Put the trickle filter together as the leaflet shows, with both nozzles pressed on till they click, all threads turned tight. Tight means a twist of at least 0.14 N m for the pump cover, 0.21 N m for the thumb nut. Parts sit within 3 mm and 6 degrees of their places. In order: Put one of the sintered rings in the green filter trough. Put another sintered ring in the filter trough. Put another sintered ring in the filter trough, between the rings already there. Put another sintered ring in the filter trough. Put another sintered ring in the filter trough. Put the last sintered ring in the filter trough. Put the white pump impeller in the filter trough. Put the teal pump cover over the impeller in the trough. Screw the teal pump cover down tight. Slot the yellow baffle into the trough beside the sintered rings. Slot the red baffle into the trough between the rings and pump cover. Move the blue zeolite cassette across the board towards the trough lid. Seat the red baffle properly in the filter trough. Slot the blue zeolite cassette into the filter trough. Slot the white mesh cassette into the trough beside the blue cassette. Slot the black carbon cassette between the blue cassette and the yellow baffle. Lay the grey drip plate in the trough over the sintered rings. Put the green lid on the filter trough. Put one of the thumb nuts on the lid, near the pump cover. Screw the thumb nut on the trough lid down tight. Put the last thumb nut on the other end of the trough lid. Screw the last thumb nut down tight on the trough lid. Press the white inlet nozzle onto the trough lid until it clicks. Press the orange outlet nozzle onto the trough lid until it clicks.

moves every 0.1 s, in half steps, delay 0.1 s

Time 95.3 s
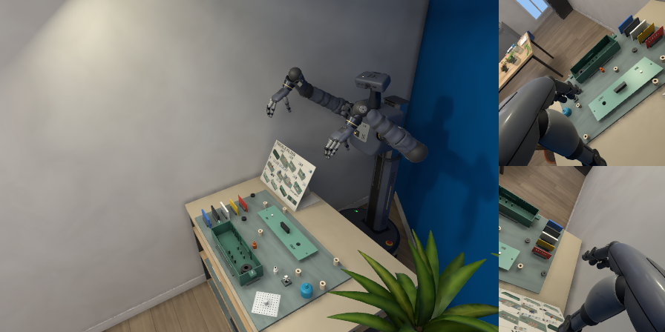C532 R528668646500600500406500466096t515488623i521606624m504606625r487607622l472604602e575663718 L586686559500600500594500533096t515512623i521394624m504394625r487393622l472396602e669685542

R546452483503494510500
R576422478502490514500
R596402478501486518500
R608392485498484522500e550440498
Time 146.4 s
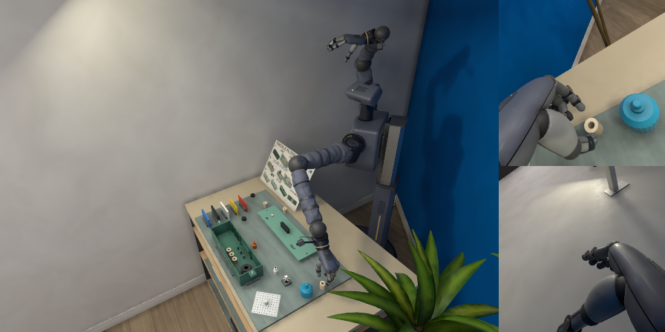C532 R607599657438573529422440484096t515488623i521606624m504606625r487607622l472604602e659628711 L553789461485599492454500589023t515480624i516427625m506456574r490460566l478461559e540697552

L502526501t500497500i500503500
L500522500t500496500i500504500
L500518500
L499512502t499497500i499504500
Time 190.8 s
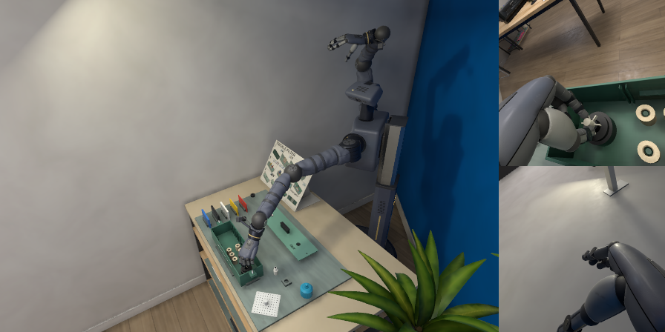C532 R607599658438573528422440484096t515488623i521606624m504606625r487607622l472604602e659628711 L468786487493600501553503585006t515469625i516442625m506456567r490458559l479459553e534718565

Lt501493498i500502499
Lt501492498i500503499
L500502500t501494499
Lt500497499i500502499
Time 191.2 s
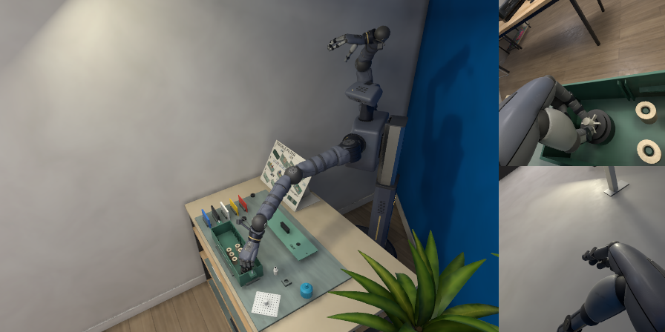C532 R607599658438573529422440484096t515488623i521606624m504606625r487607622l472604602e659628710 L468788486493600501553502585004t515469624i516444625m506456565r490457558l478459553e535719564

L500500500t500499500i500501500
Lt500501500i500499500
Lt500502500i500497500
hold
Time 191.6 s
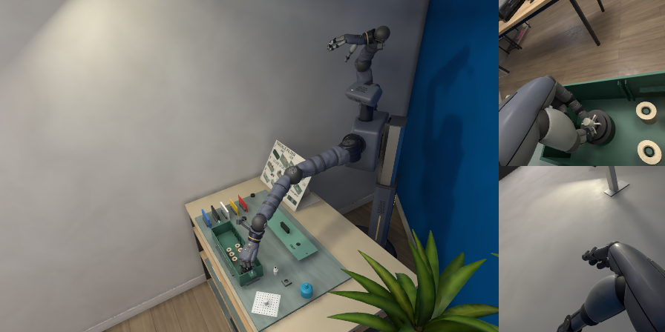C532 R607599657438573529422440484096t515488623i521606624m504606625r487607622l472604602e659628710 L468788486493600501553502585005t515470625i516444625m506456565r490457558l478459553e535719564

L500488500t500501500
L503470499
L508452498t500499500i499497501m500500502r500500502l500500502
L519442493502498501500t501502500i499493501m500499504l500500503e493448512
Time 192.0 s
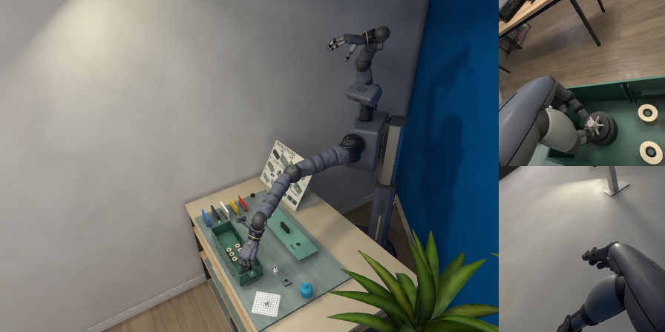C532 R607599657438573529422440484096t515488623i521606624m504606625r487607622l472604602e659628710 L469782486493600501553502585007t515471624i516441625m506456565r490458558l478459553e534715566

L547444477502494504500t500511500i499484501m500500504r501503504l500500503e492434509
L577456462503488507500t500519500i499478500m500500504r500501503l500500503e499430502
L595476455503486507500t500520500i500479500r500500503
L602494452503486507500m500501505r500499503
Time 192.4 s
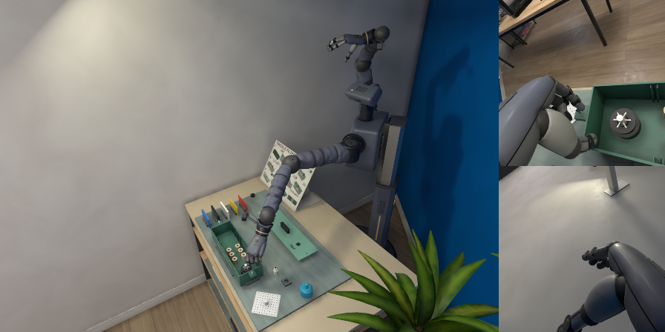C532 R607599657438573529422440484096t515488623i521606624m504606625r487607622l472604602e659628711 L480773481490599503548502588030t515484625i515422626m506456570r490459562l478459556e533704567

L602504452505486508500i500494500r500500502l500500501
L602506452505484508500r500500502e519466458
L602506452505484508500r500501501
L602508452505486508500r500501501l501501501
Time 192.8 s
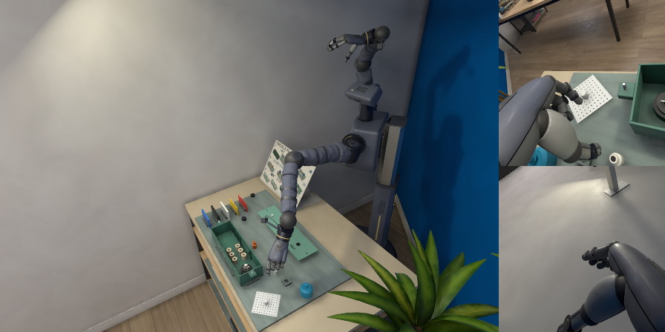C532 R607599657438573529422440484096t515488623i521606624m504606625r487607622l472604602e659628711 L504774469483598505536502593044t515494625i515413626m506457574r490459565l478459558e537693559

L602508452503486507500r500501501
L602510452503484507500
L595514455505486508500l500501501
L586518458505488508500e530506450
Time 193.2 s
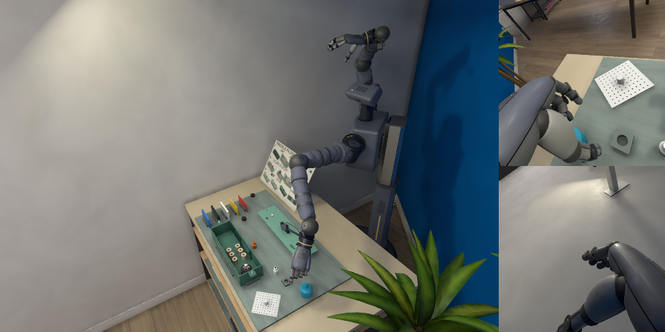C532 R607599657438573529422440484096t515488623i521606624m504606625r487607622l472604602e659628711 L523776460478597505527501596044t515494625i515413626m506457574r490460566l478460559e541693552

L563524470502490504500
L538528483501494503500l501500500
L515518495
hold
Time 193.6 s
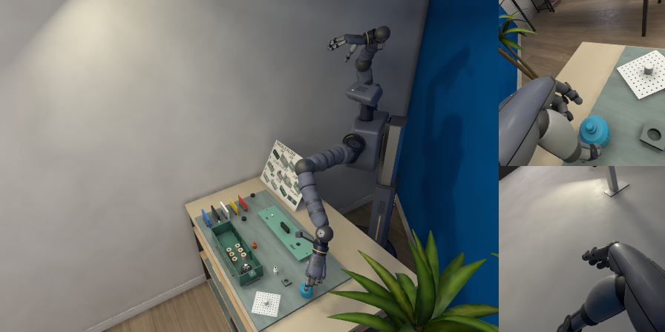C532 R607599657438573529422440484096t515488623i521606624m504606625r487607622l472604602e659628711 L535781454474596506521500598044t515494625i515413626m506457574r490460566l479461559e546696543

hold
L500498500
L500502500
L500516500501500498500
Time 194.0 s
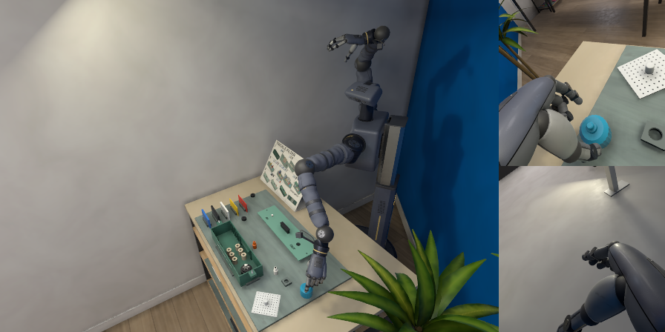C532 R607599657438573529422440484096t515488623i521606624m504606625r487607622l472604602e659628711 L535781454474596505522500598044t515494625i515413626m506457574r490460566l479461559e546696543

L499530502
L499532502
L500530500
L502528501
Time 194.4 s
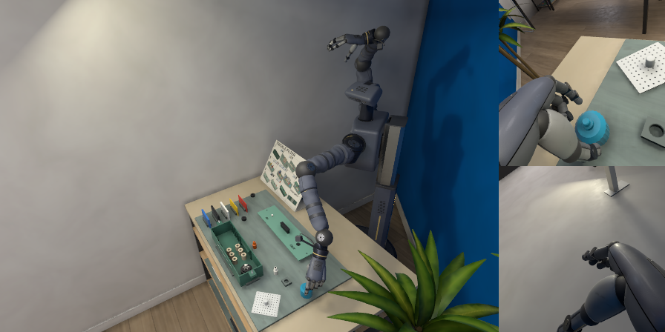C532 R607599657438573529422440484096t515488623i521606624m504606625r487607622l472604602e659628711 L534788455475597506522500598044t515494625i515413626m506457574r490460566l479461559e547698540

L500526500t500497500i500503500
L500524500t500496500i500504500
L500522500t500496500i500504500
L500514500498502499500t500497500i500504500
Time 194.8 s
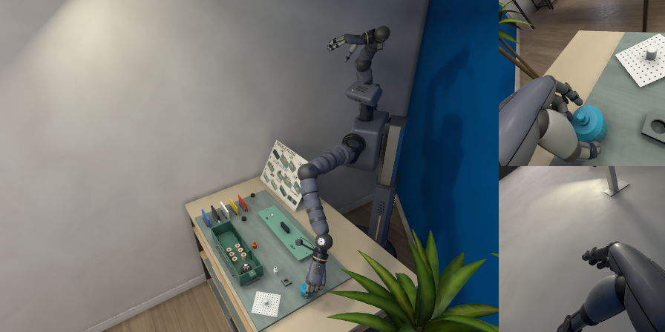C532 R607599657438573529422440484096t515488623i521606624m504606625r487607622l472604602e659628711 L535793455475597506522500598040t515491625i515416626m506457574r490460566l479461559e549700539

Lt500497500i500505500
L501500503500502500500t500497500i500505500
L501498503t500497500i500505500
Lt500496500i500501500
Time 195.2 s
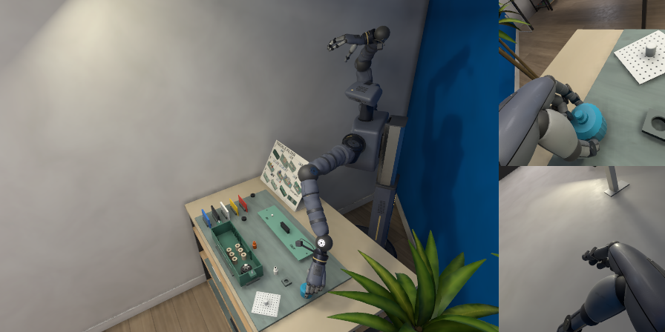C532 R607599657438573529422440484096t515488623i521606624m504606625r487607622l472604602e659628711 L535794455475597506523500597034t515488625i515421626m506457574r490460566l479461559e549701538

Lt500495499i500505499m500500499
L500496500t501489499i501512498m500500497r500500497l500500498
L497476501t501484498i502518497
L492452505m500500497r500500497l501500497
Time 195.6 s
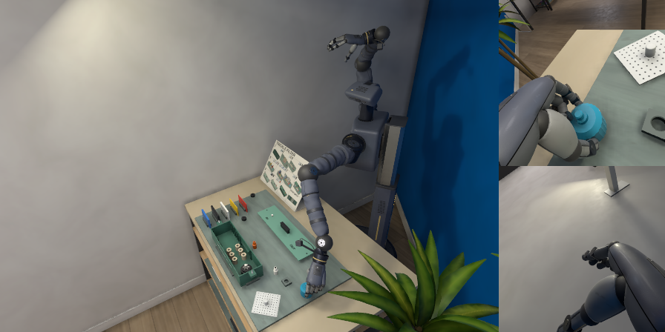C532 R607599657438573529422440484096t515488623i521606624m504606625r487607622l472604602e659628711 L534793455475597506523500597033t515487624i515422625m506457572r490460564l479461558e549700538

L469436516t501481497i502518497m500500497r500500497
L446432528m500500497r500500497l501499498
L423444538m500500497r500500497l500500498e471466552
L410460544m500500497r500500497l500500498e475468553
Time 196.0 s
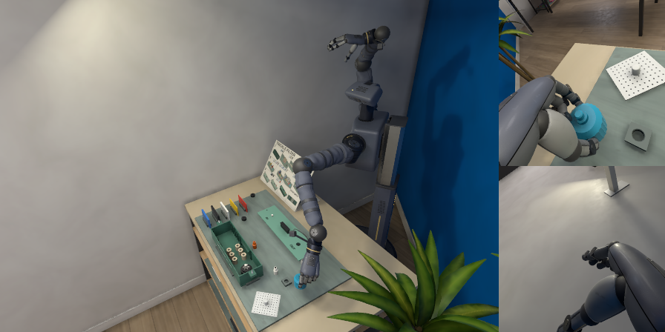C532 R607599657438573529422440484096t515488623i521606624m504606625r487607622l472604602e659628711 L526780459475597506523500597032t515486624i515423625m506457569r490460561l479460555e544696546

L407472546
L404478547m500500497r500499498l500499498
L404480547500498500500
L403480549
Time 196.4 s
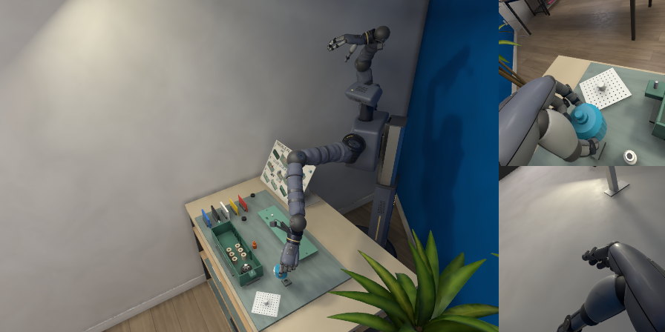C532 R607599657438573529422440484096t515488623i521606624m504606625r487607622l472604602e659628711 L506775469475597506523500597032t515486624i515423625m507456565r490460558l479460553e539691556

L403480549m500499498r500499498l500499499
L403482549e480528544
L404488547e483538539
L405498545r499498499l500499499e488550532
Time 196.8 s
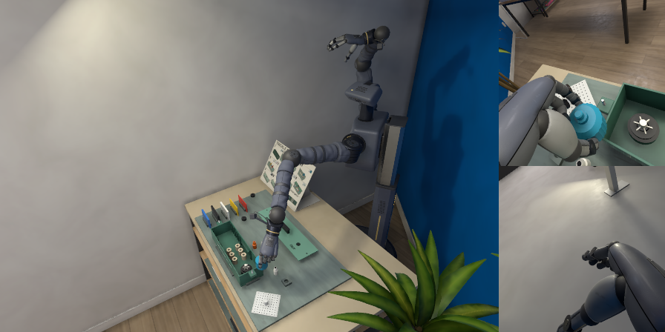C532 R607599657438573529422440484096t515488623i521606624m504606625r487607622l472604602e659628711 L483771480476597506522500598032t515486624i515423625m507455563r490459556l478459551e533698569

L417526541e491564515
L435550533e498570503
L463554519501498503500e502554497
L487544506e502534492
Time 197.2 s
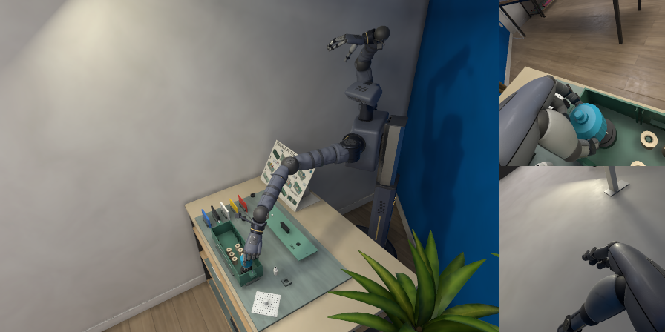C532 R607599657438573529422440484096t515488623i521606624m504606625r487607622l472604602e659627711 L469778487476597506522500598032t515486624i515423625m507455563r490457556l478458551e532708571

L500522500
L503506499
L500498500500500500500
L500498500
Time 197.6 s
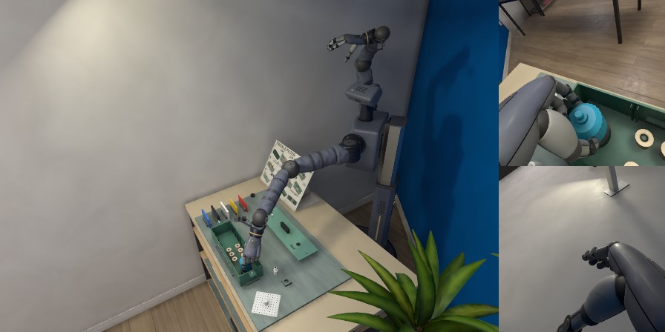C532 R607599657438573529422440484096t515488623i521606624m504606625r487607622l472604602e659628710 L468782487475597506521500598032t515486624i515423625m507455563r490457556l478458551e532713570

hold
hold
hold
L502506501
L502514501
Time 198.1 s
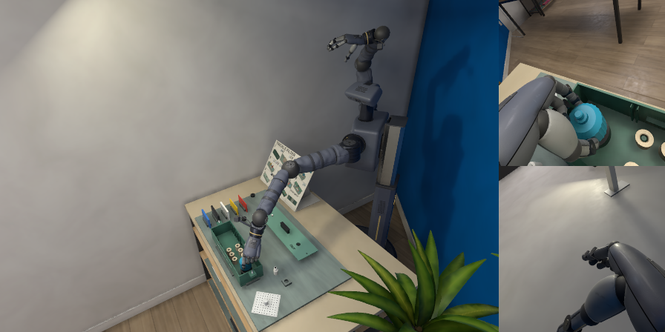C532 R607599657438573529422440484096t515488623i521606624m504606625r487607622l472604602e659628710 L468782487475597506521500598032t515486624i515423625m507455563r490457556l478458551e532713570

L500518500498500499500
L500516500
L500510500
hold
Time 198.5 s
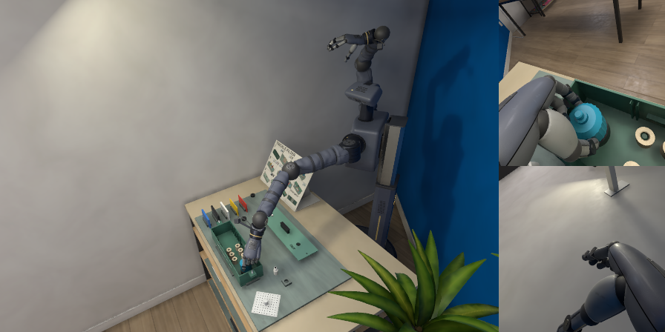C532 R607599657438573529422440484096t515488623i521606624m504606625r487607622l472604602e659628710 L468785487475597505521501598032t515486624i515423625m507455563r490457556l478458551e533716570

hold
hold
L501502498501526498500
L499502497501552498500
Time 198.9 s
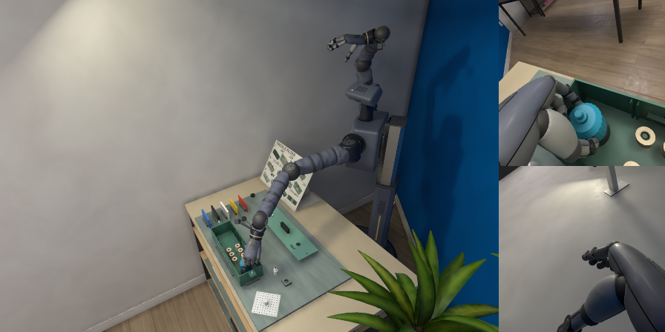C532 R607599657438573529422440484096t515488623i521606624m504606625r487607622l472604602e659628710 L468786487476597505523501597032t515486624i515422625m507455563r490457556l478458551e533714568

L499502497502562501500e522448429
L499502497502564501500t500487499i501514498e527474428
L498502496500564500500t500496500i500505500e529512440
L499502497500558500500t500501500i500499500e527538451
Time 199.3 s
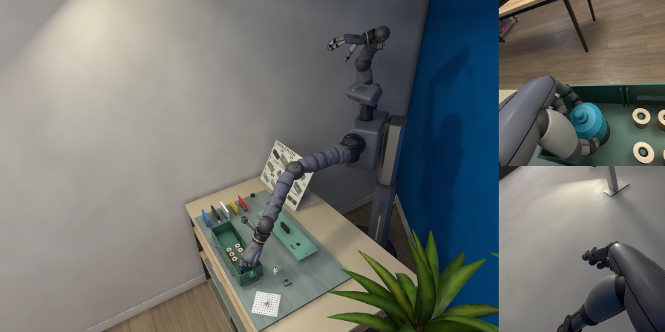C532 R607599657438573529422440484096t515488623i521606624m504606625r487607622l472604602e659628711 L468786487480597515558500581032t516486624i515422625m507455563r490457556l478458551e537708557

L500502500502524501500t499502500i500498500
L500502500503482502500t499503500i500497500
L501500503503446502500t499503500i500497500
L502498504502426504500t500502500
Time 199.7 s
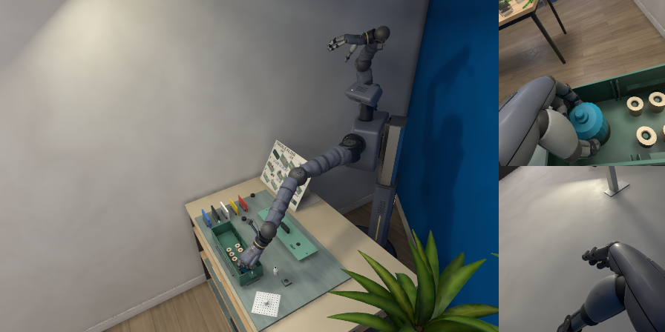C532 R607599657438573529422440484096t515488623i521606624m504606625r487607622l472604602e659628711 L468786486482596519571499570036t515489624i515420625m507455563r490457556l478458551e539712554

L503496507501426505500
L502498504501432505500i500499500m500501505r500502504l500502503
L501500503500436504500t500499500i500499500m500502507r500501504l501503505
L503502502500436504500m500502507r500502507l500501503
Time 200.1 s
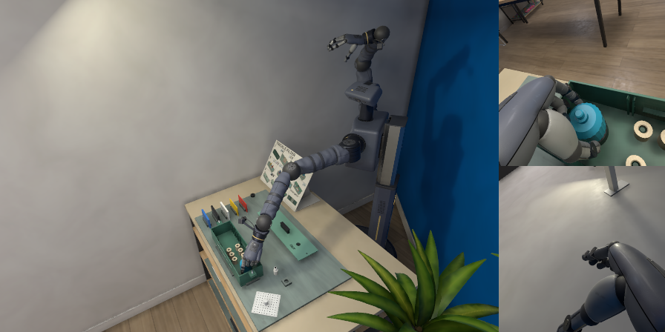C532 R607599658438573529422440484096t515488623i521606624m504606625r487607622l472604602e659628711 L468786487471595509528499596039t515491624i515418625m507456564r490458557l478458551e533716569

L502500504500434504500t500498500i500502500m500500507r500501507l501501506
L500500504500442504500t500495500i500505500
L500500504500454504500r500500503
L501500498500482500500t500496500i500505500
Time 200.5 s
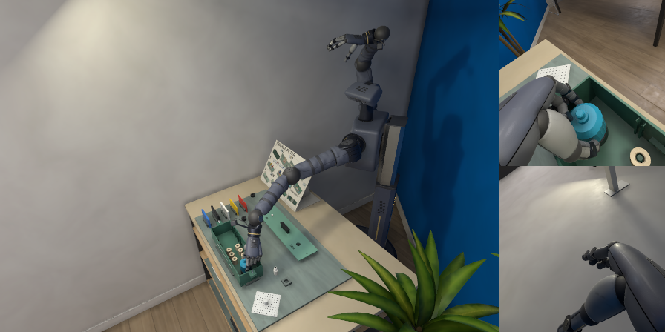C532 R607599657438573529422440484096t515488623i521606624m504606625r487607622l472604602e659628711 L468786487468595494483500599035t515489624i515419625m507457573r490460565l479461558e534726574

L500500496501516494500t500499500i500503500
L498500496503548488500t501492499i501508499m500500498r500500498l500500499
L497498498503570483500t500484498i501514498m500500497r500500497l501500497
L497498498500580481500t500482497i502516497m500500497
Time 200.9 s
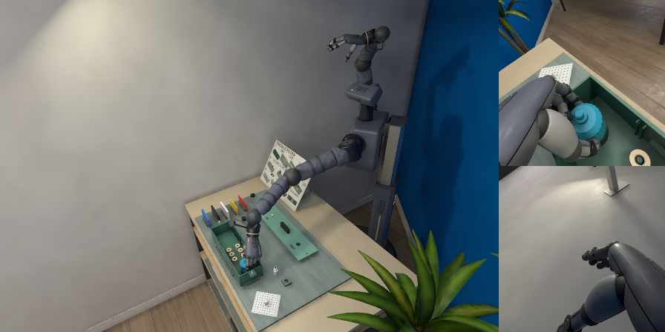C532 R607599657438573529422440484096t515488623i521606624m504606625r487607622l472604602e659628711 L468786487473596499497500600033t516487624i515422625m507457573r490460565l479461559e534724571

L495498497495584481500t500481497i502518497m500500497r500500497l501499497
L497498498493586481500i502518497m500500497r500500497
L496498500488588481500m500500497l500500498
L496500502484590483500t500485498i501515498r500500498l500500498e517478445
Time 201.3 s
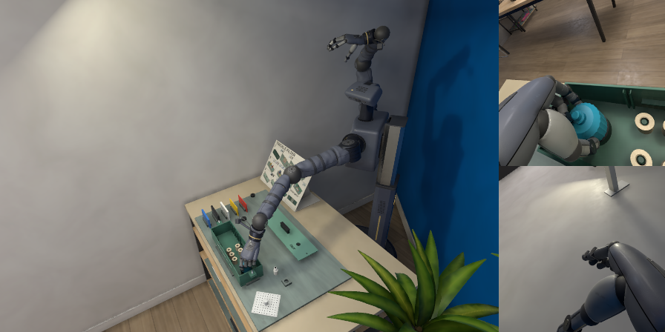C532 R607599657438573529422440484096t515488623i521606624m504606625r487607622l472604602e659628711 L468786487490599508555499584031t516486624i515423625m507457569r490460561l479460555e535717562

L496500502487576487500t500494500i501505500m500500501r500499500l501500500
L498498503491554492500t499500500i500499500r500500501l500500501
L499500502497514498500t498502500i500498500
L499500502503476502500t498503500i500497500r500500501l500500501
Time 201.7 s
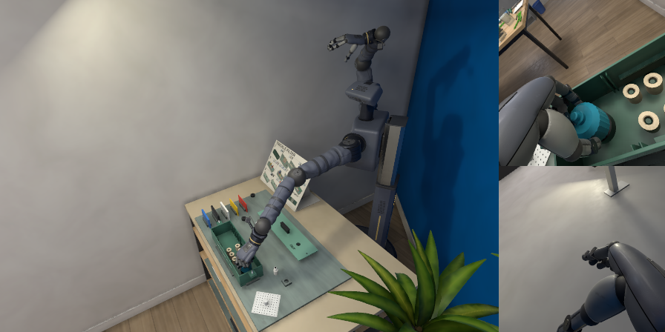C532 R607599657438573529422440484096t515488623i521606624m504606625r487607622l472604602e658627711 L468786487499600502586499551033t518487624i515421626m506457569r490459561l479460555e538716555

L501500503509442508500t498503500i500497500
L502502501513420513500m500500501
L504502500513412517500e481514551
L505500499509414517500
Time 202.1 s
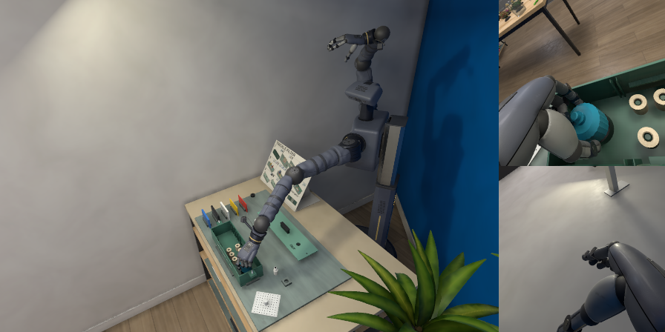C532 R607599657438573529422440484096t515488623i521606624m504606625r487607622l472604602e659627711 L468786487492599507563499577038t516490624i515418625m506457569r490460562l479460556e536717562

L507498500505416519500i500499500m500500501r500500501
L506500501502418520500t500499500m500500503r500500502l500500502
L504502505500422519500t500495500i500504500m500500504r500500504l500501504
L502502504500434516500i500505500
